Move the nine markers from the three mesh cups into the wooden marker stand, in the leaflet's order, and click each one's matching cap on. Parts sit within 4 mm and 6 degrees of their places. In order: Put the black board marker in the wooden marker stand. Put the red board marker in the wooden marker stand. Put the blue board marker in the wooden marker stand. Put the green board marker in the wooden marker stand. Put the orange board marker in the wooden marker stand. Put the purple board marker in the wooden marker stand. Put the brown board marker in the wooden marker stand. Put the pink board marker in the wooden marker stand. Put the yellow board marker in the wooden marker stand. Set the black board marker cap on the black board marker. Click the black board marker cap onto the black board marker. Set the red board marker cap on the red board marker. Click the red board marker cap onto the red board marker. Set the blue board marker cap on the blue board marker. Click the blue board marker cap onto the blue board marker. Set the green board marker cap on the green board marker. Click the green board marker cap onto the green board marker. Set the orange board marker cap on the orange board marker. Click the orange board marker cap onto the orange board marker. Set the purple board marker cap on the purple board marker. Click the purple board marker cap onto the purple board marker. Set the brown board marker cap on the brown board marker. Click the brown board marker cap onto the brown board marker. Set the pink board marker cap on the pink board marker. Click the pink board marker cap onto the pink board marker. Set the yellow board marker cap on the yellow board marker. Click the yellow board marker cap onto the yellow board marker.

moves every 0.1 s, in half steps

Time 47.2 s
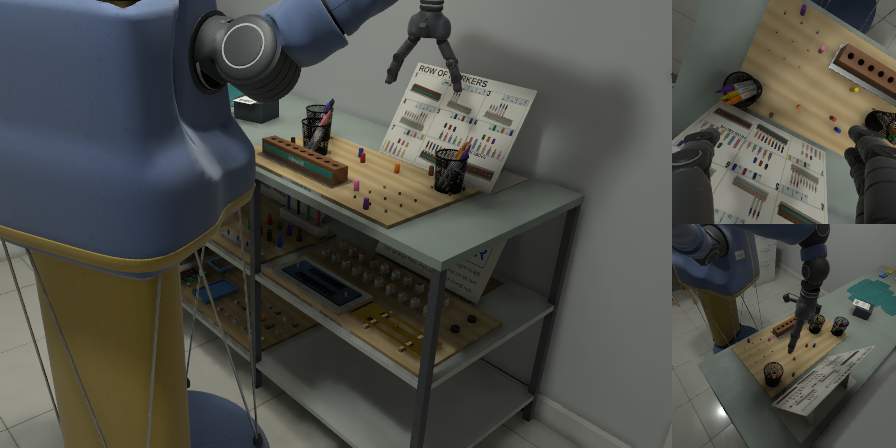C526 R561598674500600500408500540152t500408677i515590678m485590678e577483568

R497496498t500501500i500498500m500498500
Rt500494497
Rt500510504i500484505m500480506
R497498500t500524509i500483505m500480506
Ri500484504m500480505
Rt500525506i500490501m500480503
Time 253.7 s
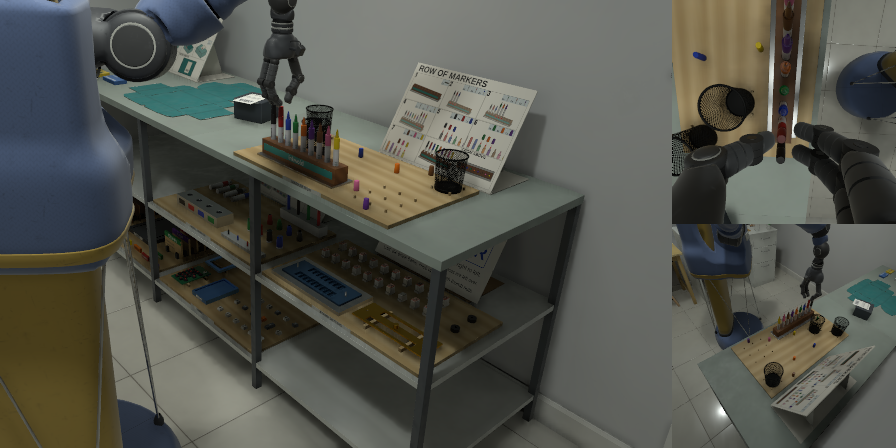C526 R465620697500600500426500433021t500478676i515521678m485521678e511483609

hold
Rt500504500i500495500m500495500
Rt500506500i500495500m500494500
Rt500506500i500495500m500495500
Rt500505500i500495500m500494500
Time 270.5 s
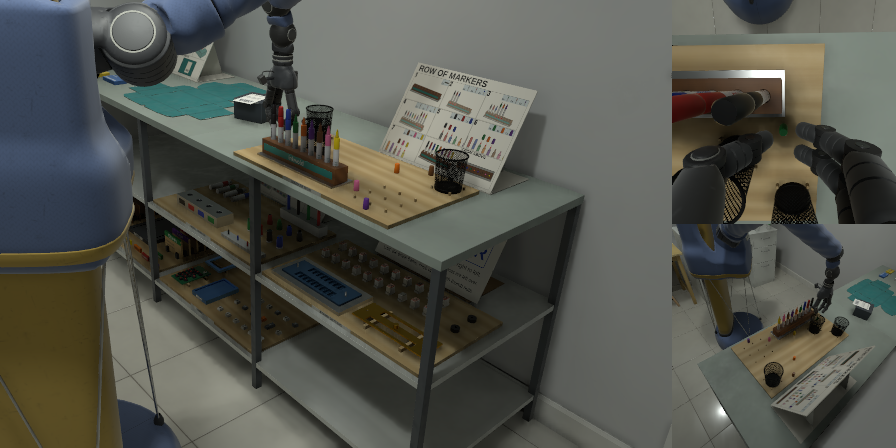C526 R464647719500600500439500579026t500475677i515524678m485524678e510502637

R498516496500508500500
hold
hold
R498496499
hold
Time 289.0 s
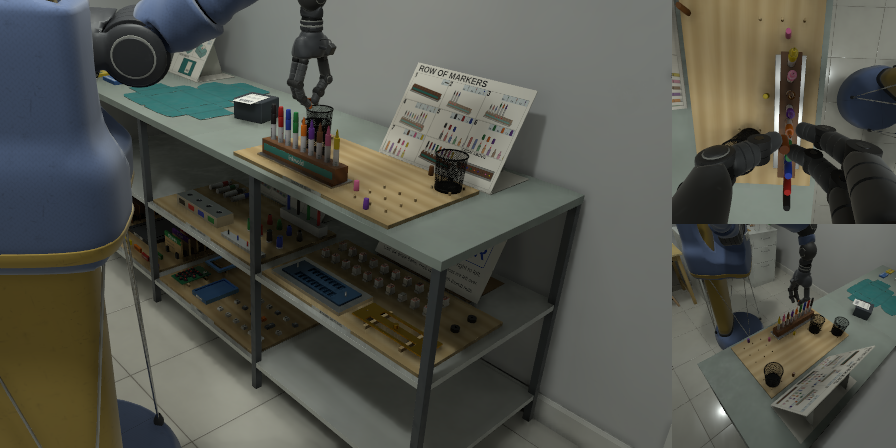C526 R485615678501600501425502434010t500486676i515523678m485514678e518486582

R476522499
R490516497500498503500
R494504498
hold
hold
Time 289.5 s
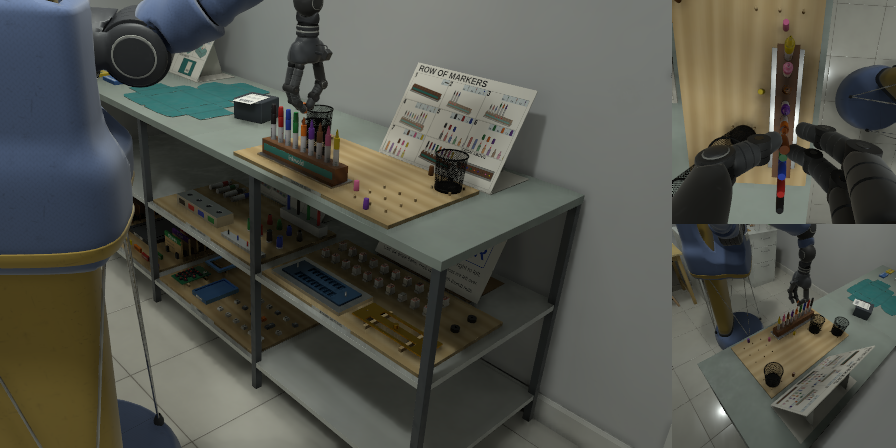C526 R483618678500600501426501433010t500486676i515523678m485514678e519488584

R498500499499500504500
R501504498497500508500
R501504498495500509500
R501504498495500509500
R500502500498500509500
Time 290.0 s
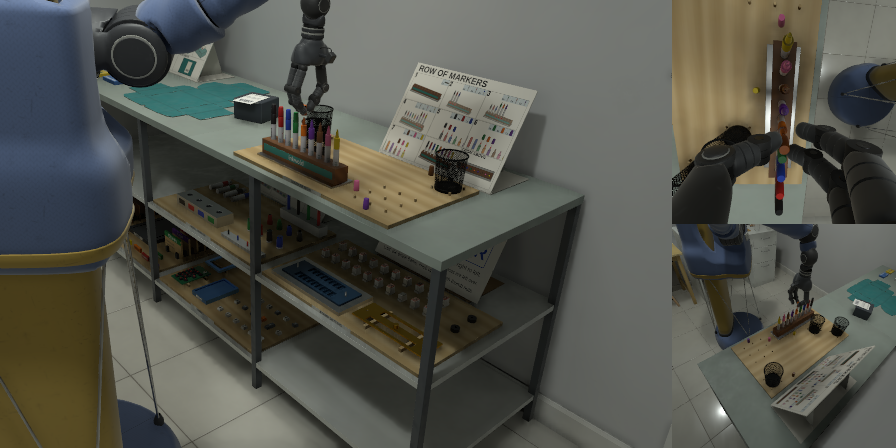C526 R484620679493600497426493433010t500486676i515523678m485514678e521491584

R498504499498500509500
R498510496
R500518497
R498522499
R498522499
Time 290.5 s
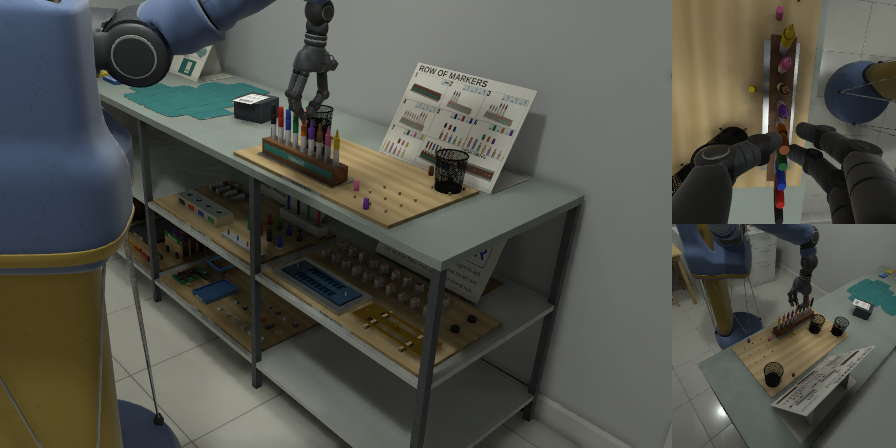C526 R484625679490599497427490433010t500486676i515523678m485514678e523495585

R497514498
hold
hold
hold
Rt500500501m500497499
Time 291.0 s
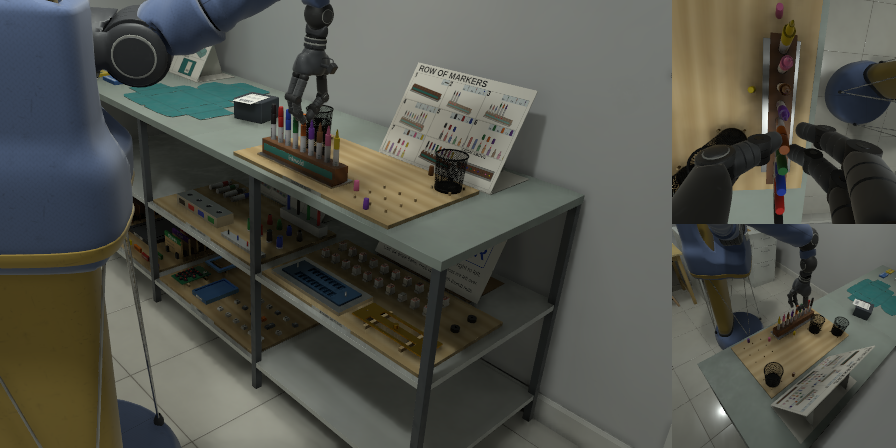C526 R483626678490599497427490433010t500486676i515523678m485514678e524496585

Rt500499500m500499500
Rt500499500i500502500m500502500
Rt500498499i500503500m500503500
Rt500497499i500504500m500504499
Ri500501500m500503500
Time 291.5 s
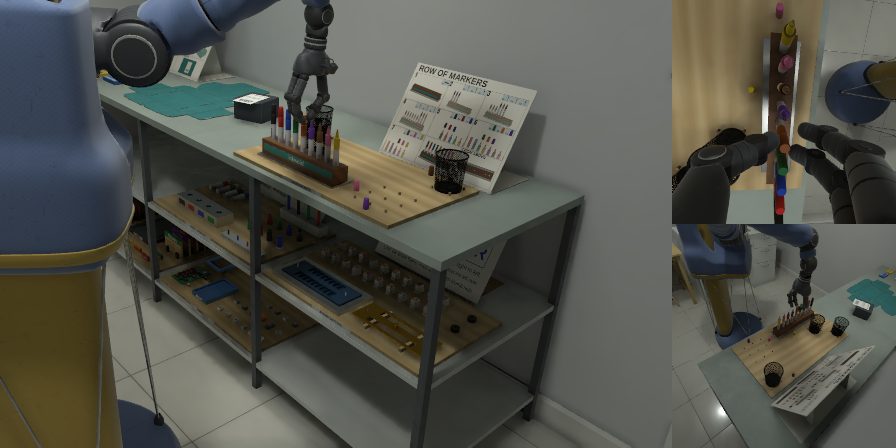C526 R483626678490599497427490433017t500482676i515527678m485517678e524496585

Rt500495500i500498500m500505500
Ri500495500
R498490499i500495500m500502500
R498476499
R495468496502500494500
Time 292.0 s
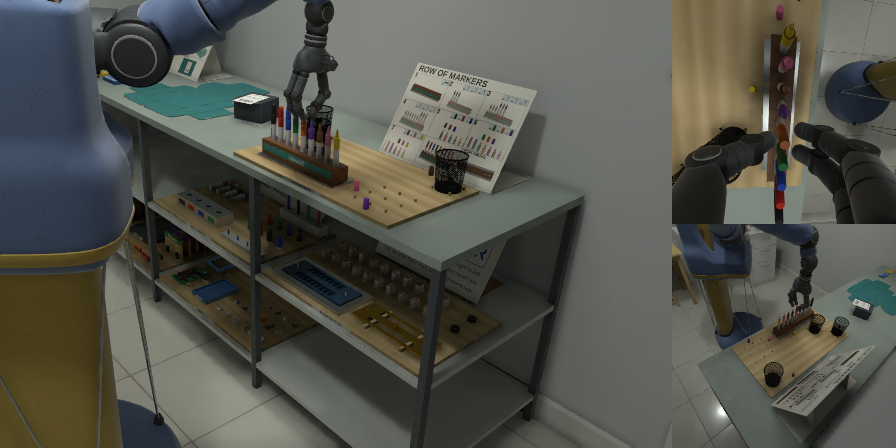C526 R484624679490599497427490433021t500478676i515522678m485521678e524495585

R491468493505500484500
R489476491505500481500
R492486497
hold
hold
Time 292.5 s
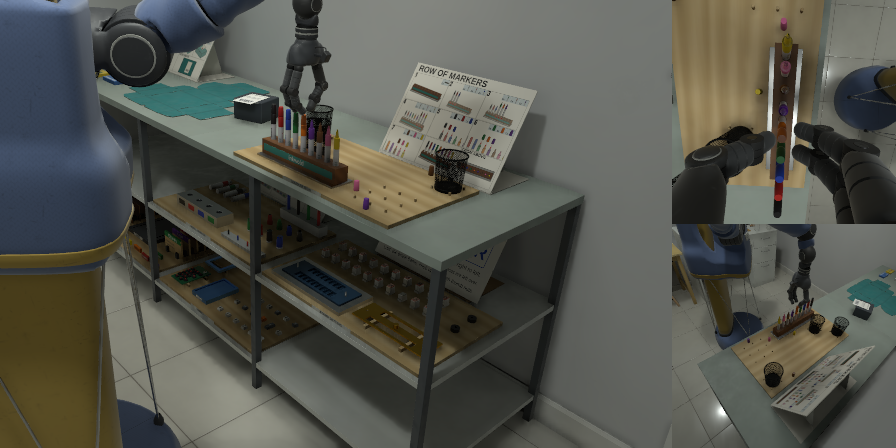C526 R483620678500600500426500433020t500478676i515521678m485521678e520489585

R500498497501500498500
R497496498
hold
Rt500504501i500496501m500494500
hold
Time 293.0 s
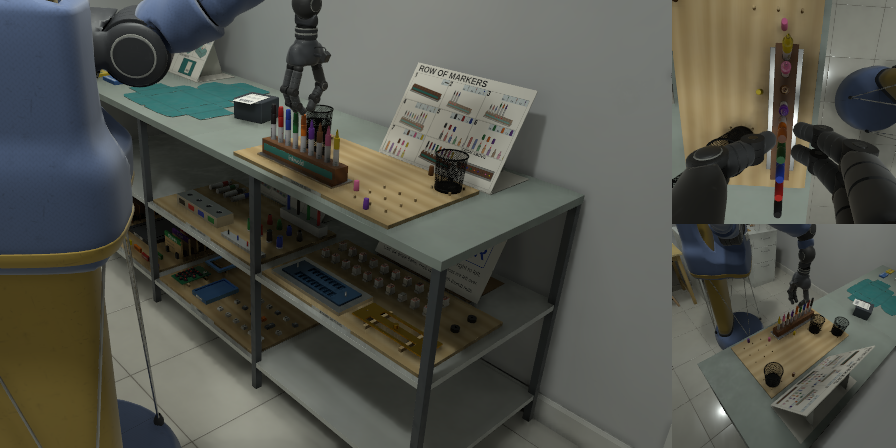C526 R483620678501600500426500433017t500480677i515520678m485519678e520489585

Rt500504500i500495500m500494500
Rt500506500i500494500m500494500
Rt500506500i500494500m500494500
Rt500505500i500494500m500494500
Rt500506500i500494500m500494500
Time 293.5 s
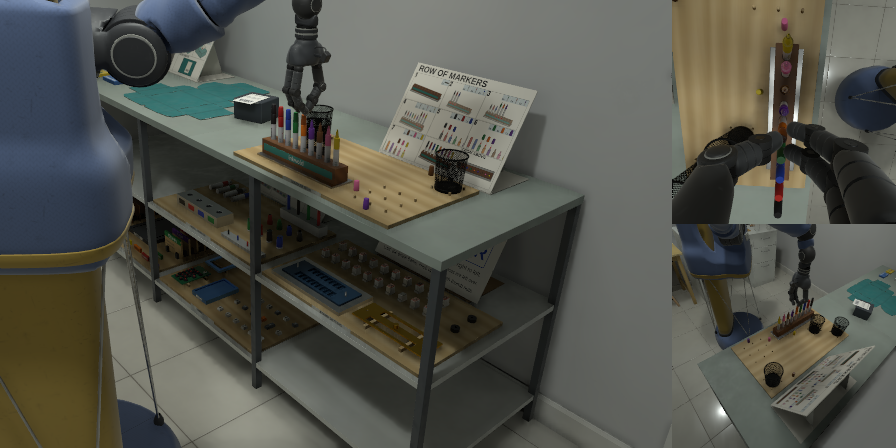C526 R483620678501600500426500433002t500487677i515512679m485511679e520489585

Rt500502499i500498499m500498499
R497500498t500508497i500494497m500494497
R497504498t500516492i500487494m500488494
R497508498t500523488i500482492m500482492
R497514498t500519490
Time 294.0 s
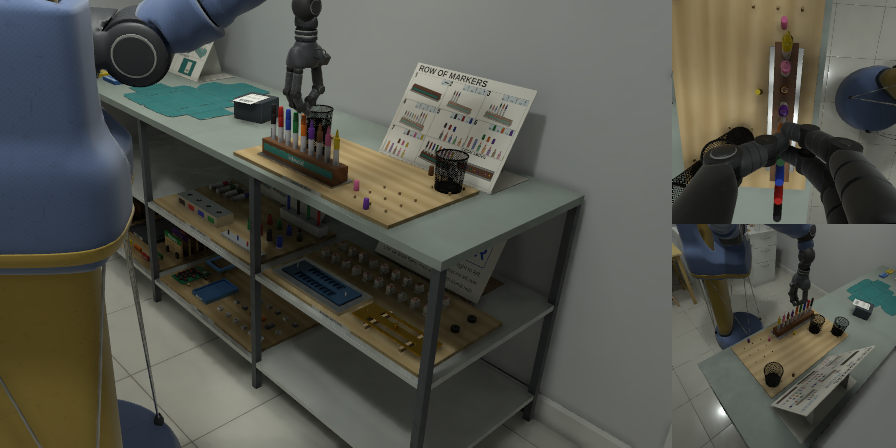C526 R482622678501600500426500433000t500495674i515505676m485504676e520490586

R497516498t500512494i500490496m500489496
R497516498t500506497i500496498m500495498
R498520496t500513493i500490495m500489495
R500520497t500519489i500484492m500484492
R500520497
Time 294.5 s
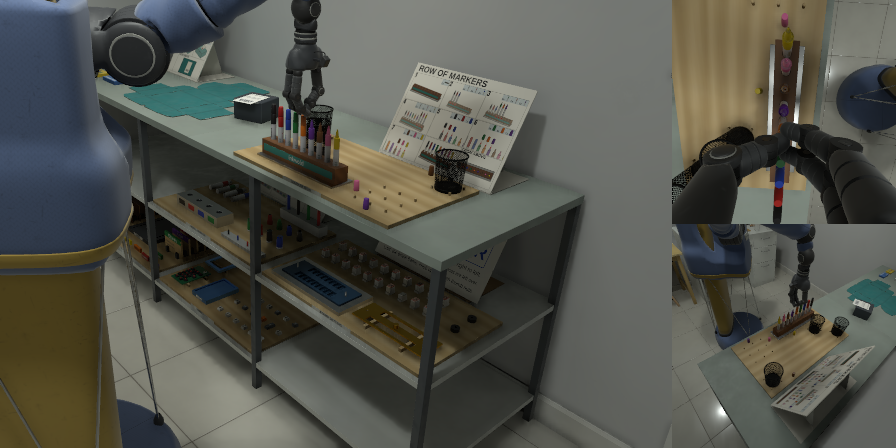C526 R482623678501600501426501433000t500496673i515504676m485504676e521491586

hold
R498520496
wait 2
R498500496t500515492i500488494m500487494e498496503
R499480494t500501498i500501499m500500499
R506464482499502502500t500485502i500514502m500514502
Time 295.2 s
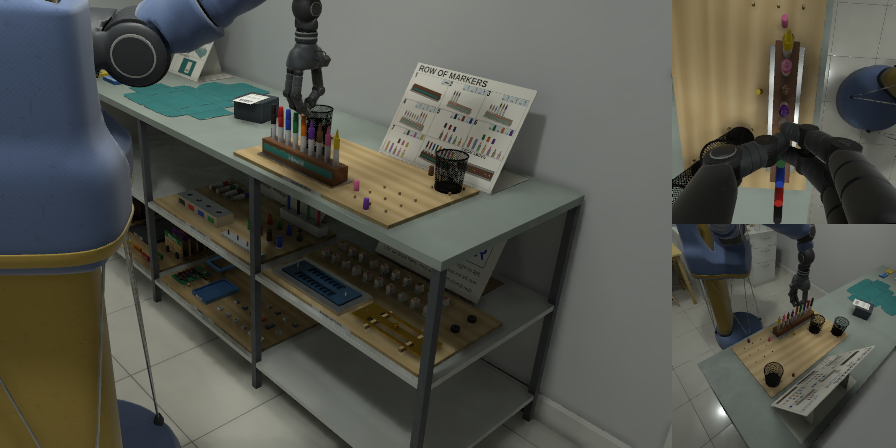C526 R483622678500600500426500433000t500495674i515505676m485504676e520490585

R514454465500506500500t500480503i500517502m500516502
R528464441500510500500i500517502m500517502
R540482425498512499500m500510501
R551496415498514499500
R553504412500516500500e484492409
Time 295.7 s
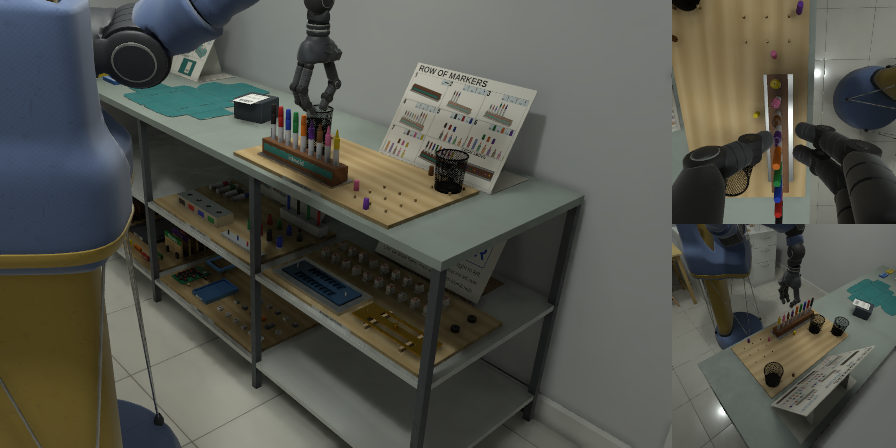C526 R492616663500600500420500440025t500476677i515523678m485523678e518486565

R551510411500518500500
R551512411498518499500
R550516412498520499500
R550520412498520499500
R550524412498520499500
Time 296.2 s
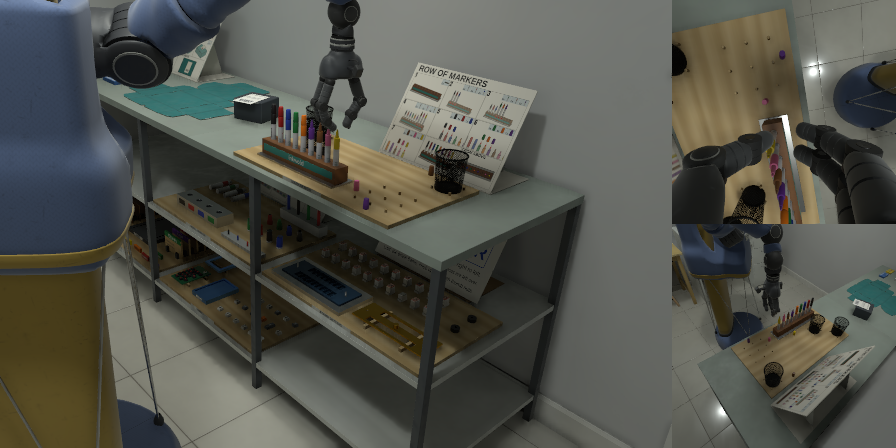C526 R507620640500600500411500454025t500475677i515524678m485523678e513484541

R551528415498520499500
R548534418498520499500
R546544422498518499500
R541554428500516497500
R536564437501516498500
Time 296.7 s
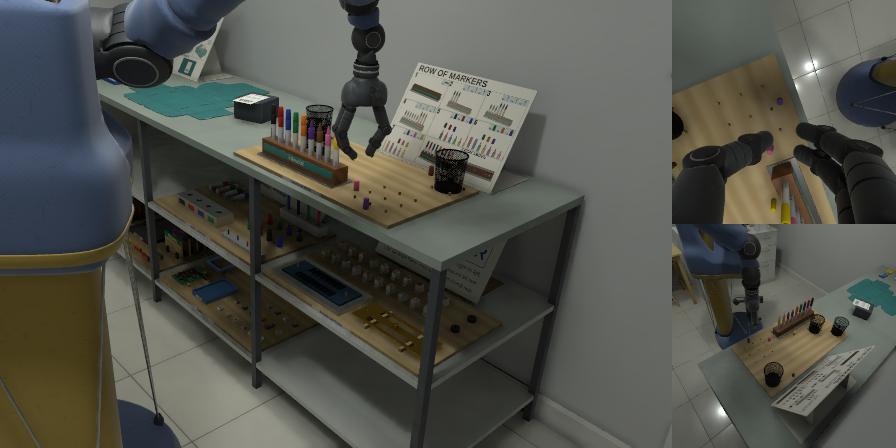C526 R520632619500600500405500470026t500475677i515524678m485523678e509486526

R527568452498514499500
R518564471498510499500
R507552485498506499500
R499536494
R498516499500502497500
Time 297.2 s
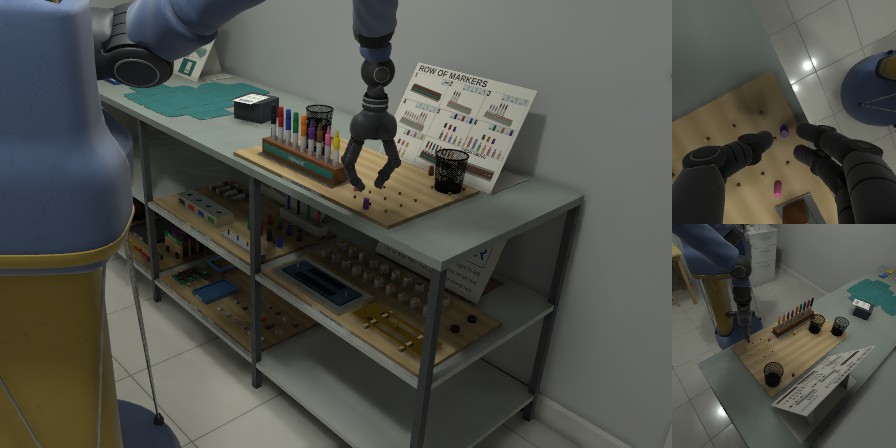C526 R525647611499600500402499478026t500475677i515524678m485523678e513493526

hold
hold
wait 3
R499498502
hold
R499498502
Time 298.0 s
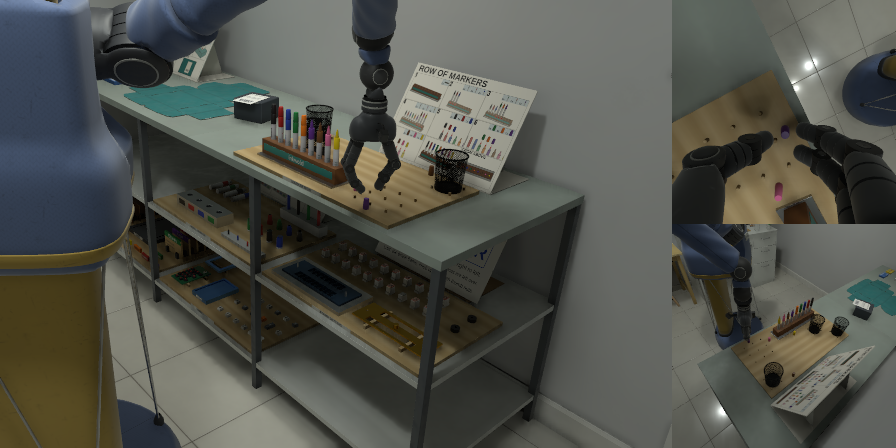C526 R525648612500600500402500479026t500475677i515524678m485523678e514493527

hold
hold
R497498500
R497506500
R496522499
R496532499
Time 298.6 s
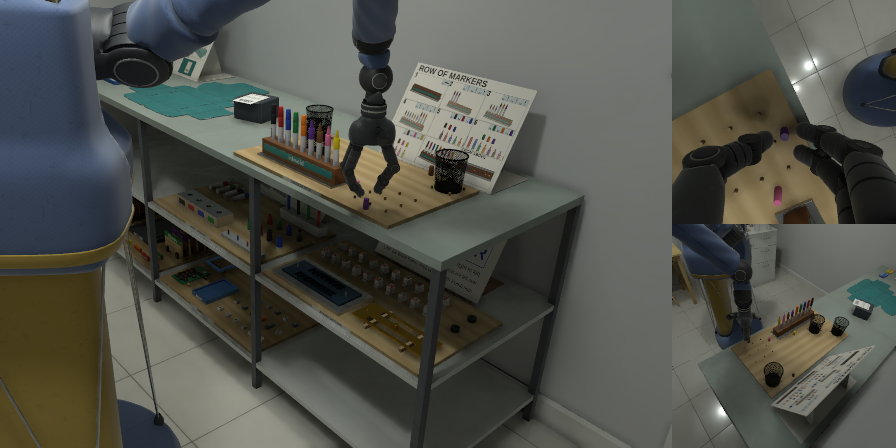C526 R525650612500600500402500479026t500475677i515524678m485523678e515494528

R497532500
R497528500
R497524498
R498516499
hold
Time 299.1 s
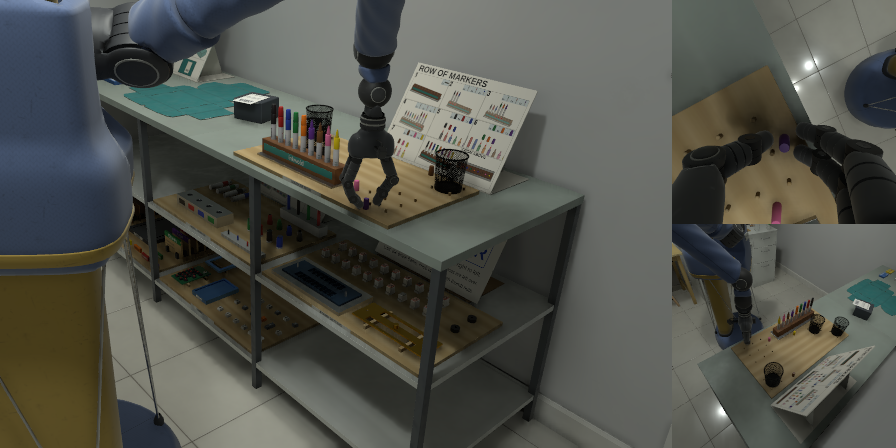C526 R525658612500600500402500479026t500475677i515524678m485523678e518498530

hold
hold
Rt500504501m500497501
hold
Rt500504501m500497501
Rt500506500m500495500
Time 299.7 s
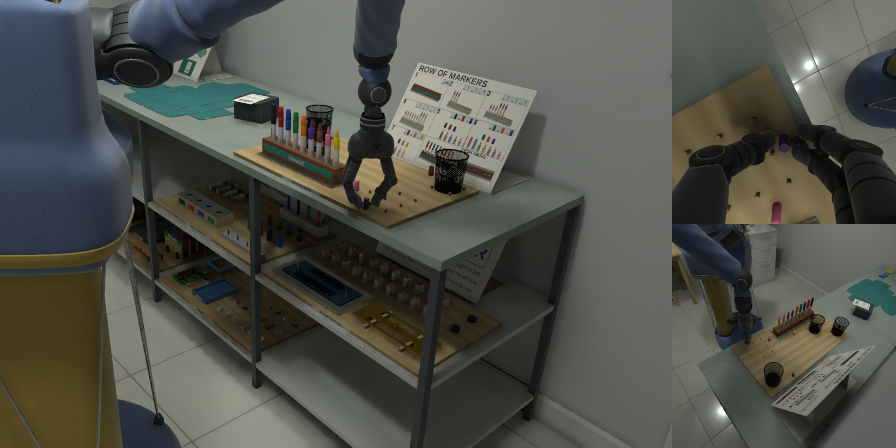C526 R525658612500600500402500479020t500479678i515524678m485520679e519498530

Rt500507499m500495499
Rm500494499
Rm500494499
Rm500495499
Rt500502499m500494498
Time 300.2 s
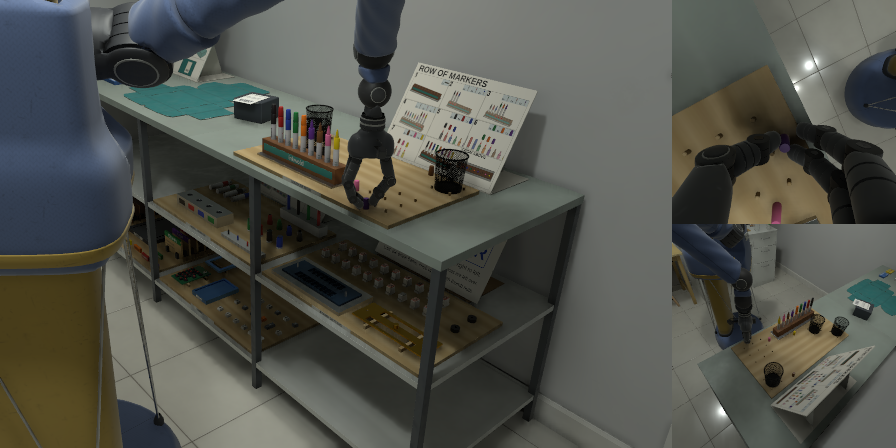C526 R525658612500600500402500479012t500485677i515524678m485515678e519498530

Rt500503499m500493498
Rt500504498m500493497
Rt500505498m500493497
R497494500t500506498m500492497
R497482500t500507498m500493497
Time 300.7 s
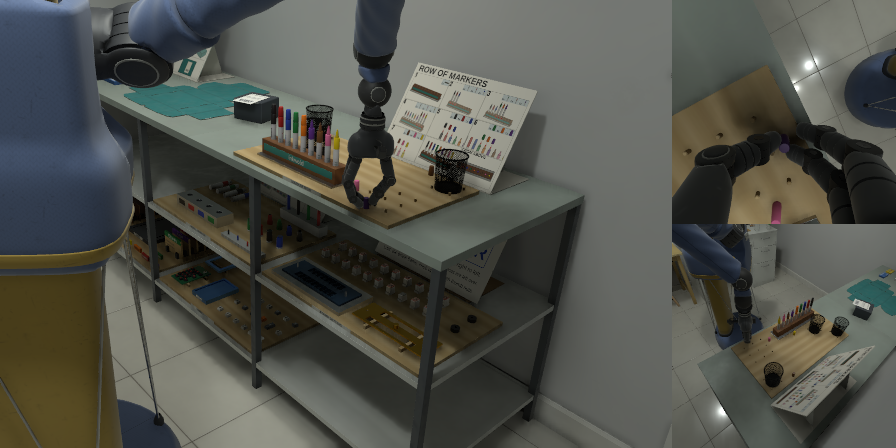C526 R525658612500600500402500479011t500485677i515524678m485513678e518498530

R498464503500498500500
R492446514500496500500
R482436527500494500500e488484496
R472428546500490500500
R466426560500486500500
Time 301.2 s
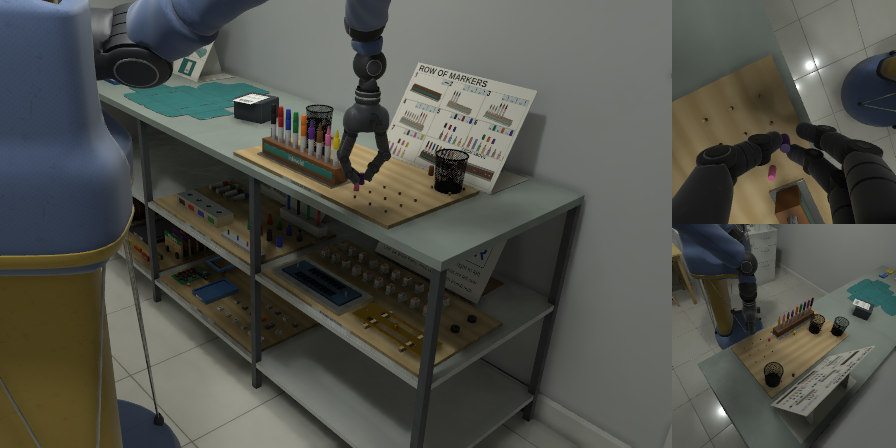C526 R521644617501600500403501474010t500487677i515524678m485514678e514493529

R463428567499484502500
R459430572499482502500
R456432573500480500500
R455434574502480501500
R455438574502480501500
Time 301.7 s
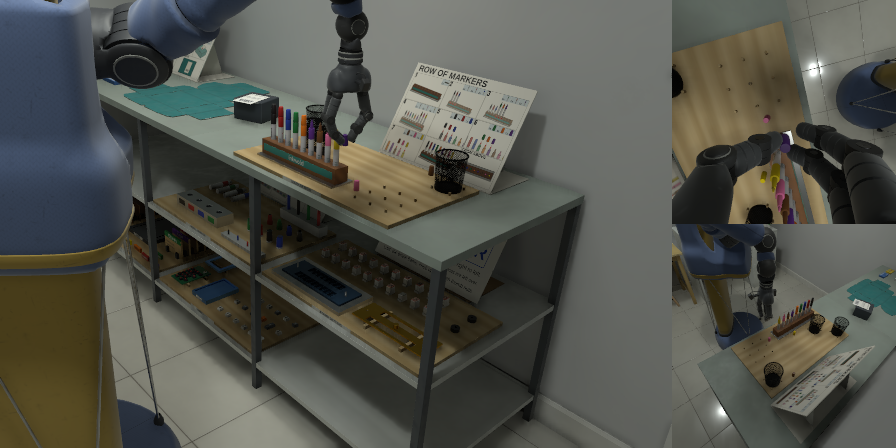C526 R510624637501600500410501457010t500487677i515524678m485514678e514488538

R456440577500480500500
R454440578500480500500
R453444580500480503500
R452450582500480503500
R452458582500482500500
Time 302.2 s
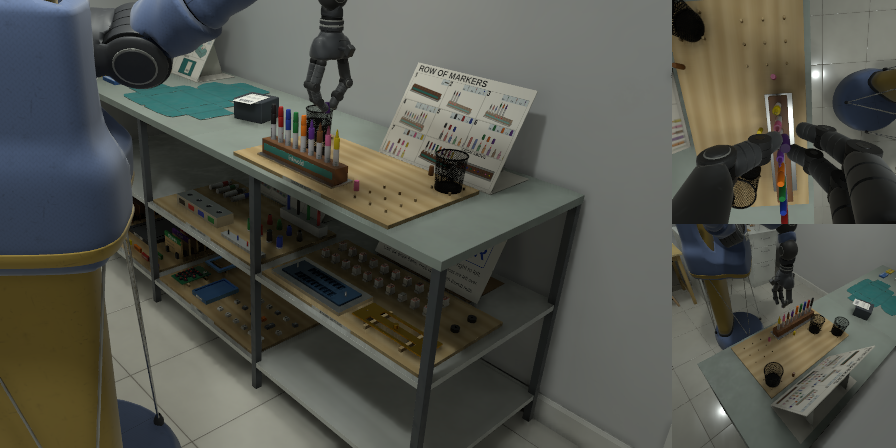C526 R497610658501600500419500441010t500487677i515524678m485514678e517485555

R453476580500484500500
R458498571502488501500
R468524551502490501500
R480542530502492501500
R489544514502494501500
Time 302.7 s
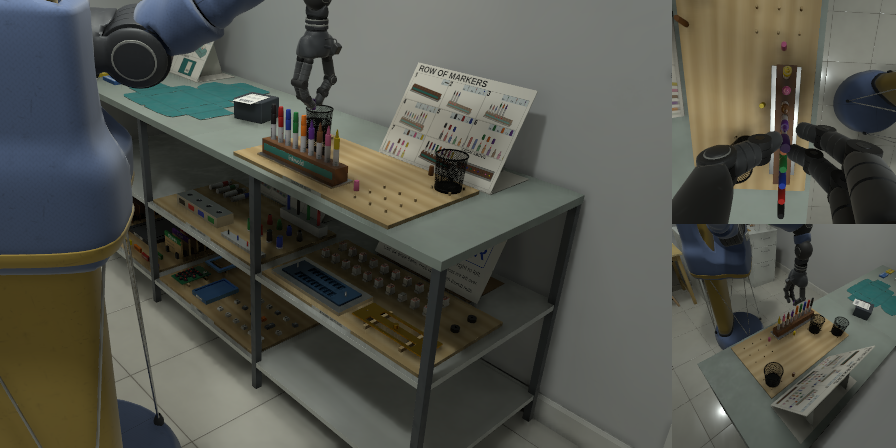C526 R489615673500600499426500433010t500487677i515524678m485514678e520488574

R495534504
R496516499
R497502498
hold
hold
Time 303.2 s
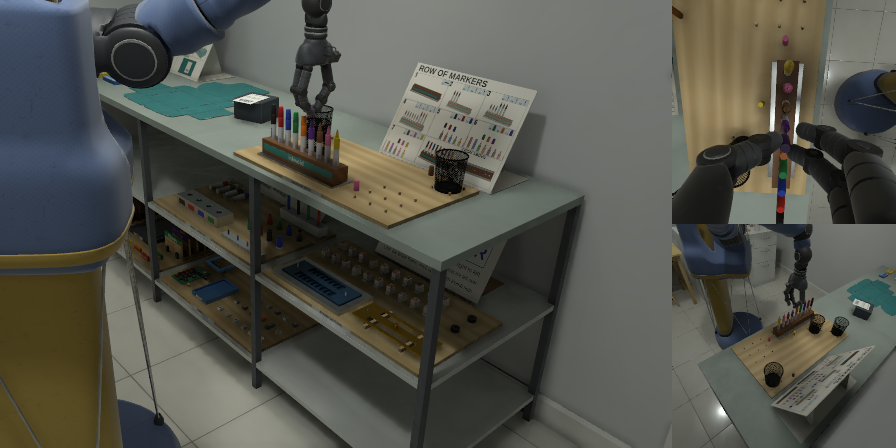C526 R489618673500600500426500433010t500487677i515524678m485514678e522491577

hold
hold
R498496496
hold
R498496496
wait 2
R498500499500500503500
